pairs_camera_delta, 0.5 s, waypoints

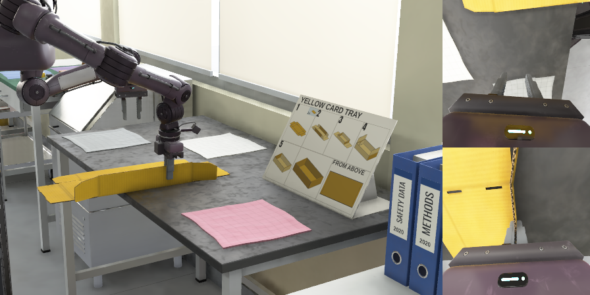R -165 86 2170, -4 94 33, 47 31 -82, 2. L -322 -114 2490, -1 96 27, -95 8 -30, 40. Base. Camera 1523, 0 -96 -28

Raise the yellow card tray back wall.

R: position x=+4 y=-17 z=+59 rotation rx=+0.4 ry=-29.7 rz=-8.5 grip=-2 | L: position x=+0 y=+0 z=+0 | base forward=+0 left=+0 turn_left=+0.0
